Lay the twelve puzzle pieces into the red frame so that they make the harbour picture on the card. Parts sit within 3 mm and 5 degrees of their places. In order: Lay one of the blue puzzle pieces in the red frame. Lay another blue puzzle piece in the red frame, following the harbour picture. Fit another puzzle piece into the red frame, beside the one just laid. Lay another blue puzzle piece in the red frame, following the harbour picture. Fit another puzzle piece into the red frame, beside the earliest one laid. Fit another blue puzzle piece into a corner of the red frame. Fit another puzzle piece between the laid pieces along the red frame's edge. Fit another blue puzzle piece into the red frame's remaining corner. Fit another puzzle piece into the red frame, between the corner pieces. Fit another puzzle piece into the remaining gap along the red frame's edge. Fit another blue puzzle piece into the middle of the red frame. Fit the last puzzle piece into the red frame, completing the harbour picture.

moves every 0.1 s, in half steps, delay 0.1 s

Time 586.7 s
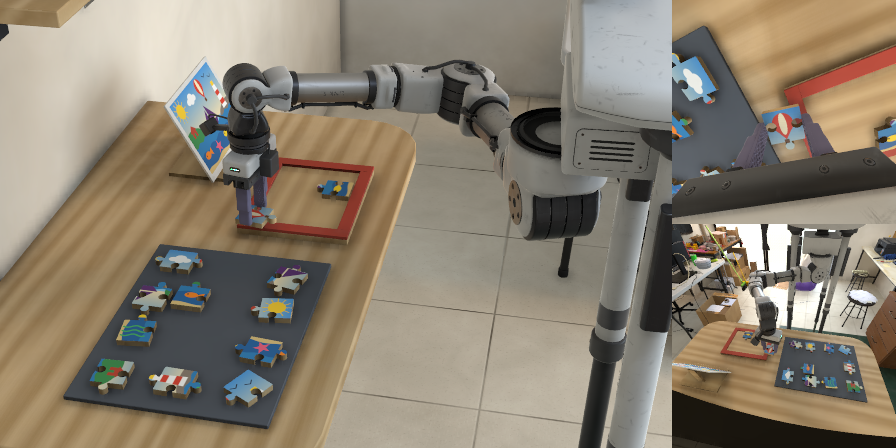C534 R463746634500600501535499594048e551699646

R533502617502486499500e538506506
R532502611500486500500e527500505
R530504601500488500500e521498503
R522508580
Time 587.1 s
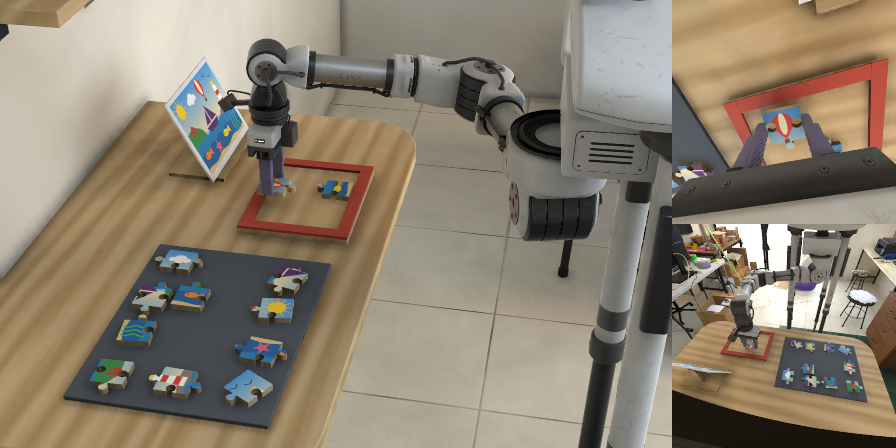C534 R470746658500600500525500597048e559699647

R516510557503496501500
R510512535
R506512522500500500500
R502512510
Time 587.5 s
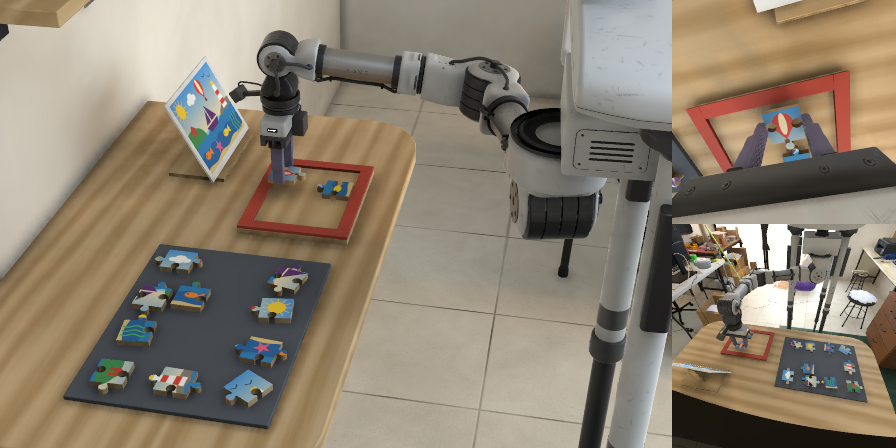C534 R474748669500600501522499597048e561699648

R501510502
R499506498
hold
hold
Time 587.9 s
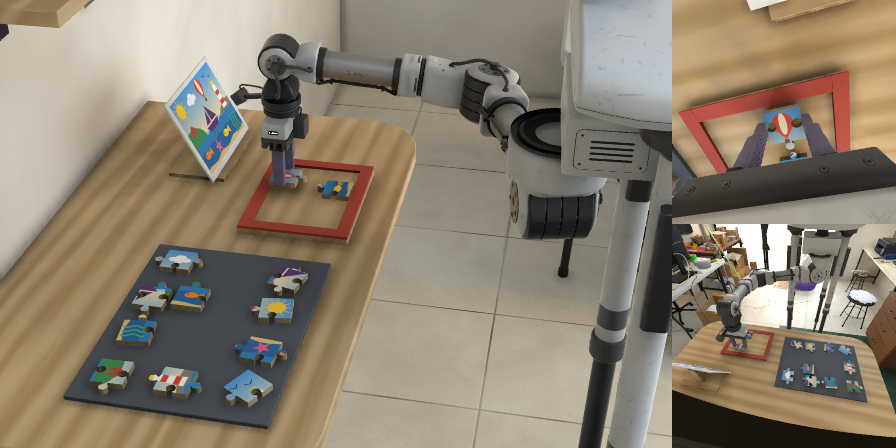C534 R474750670500600501523499597048e561700648

R500500500
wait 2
R500506500
R501510497
R501510497
R500508500
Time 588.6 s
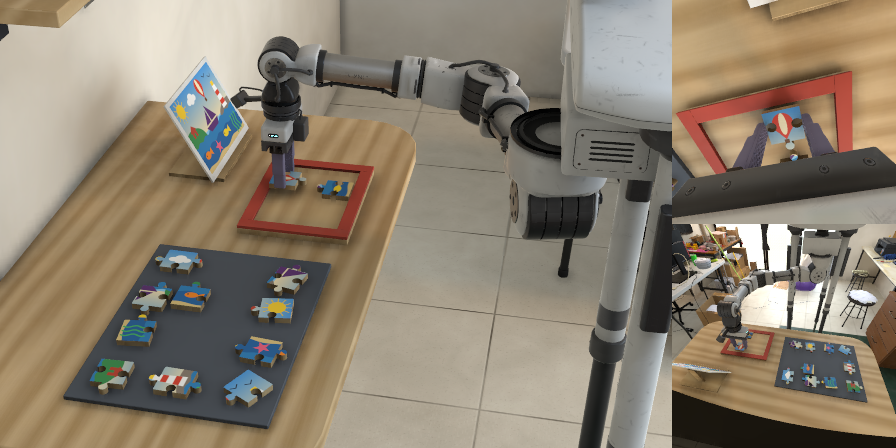C534 R474752670500600501523499597048e562701648

R500508500
R500508500
R498508501
R498506501
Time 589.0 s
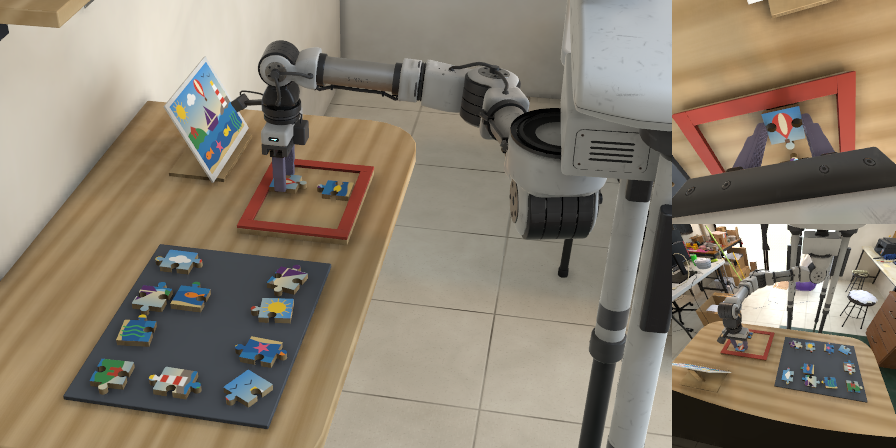C534 R474753670500600501523499597048e562702648

R497504499
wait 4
R500500500500500500510
R500500500500500500507
hold
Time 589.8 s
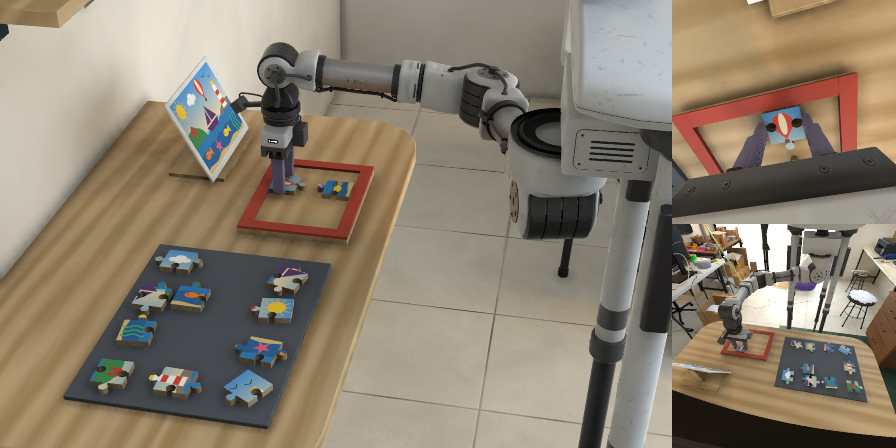C534 R474754670500600501523499597048e561702647

hold
R500492500
R500476500
R499466478500498500500
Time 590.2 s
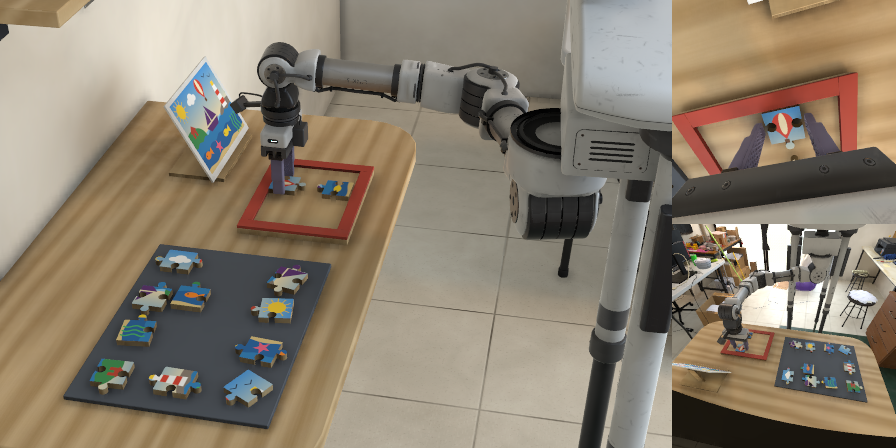C534 R473753670500600501523499597055e561702648

R498466439500496500500
R495476405500490500504
R495488385500482500500
R493496377500474500500
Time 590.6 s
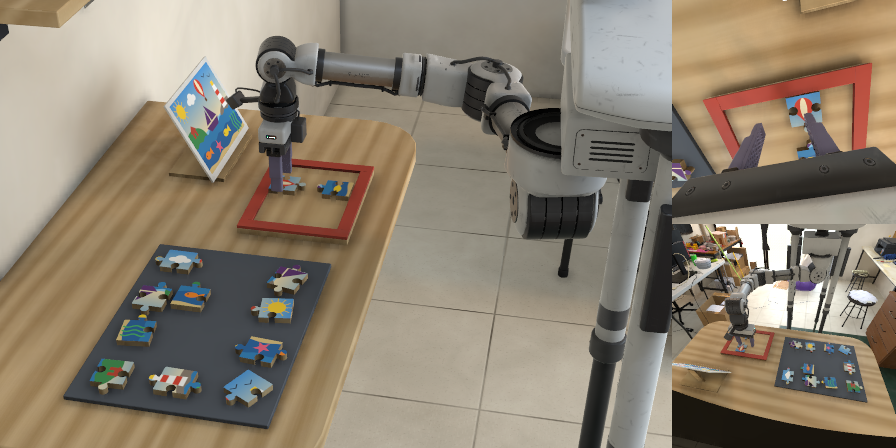C534 R473747659500600501519499598055e563699648

R494498375498468501500
R493500373497466499500e479510497
R493500373497466499500e464508495
R493500373499466498500e459508493
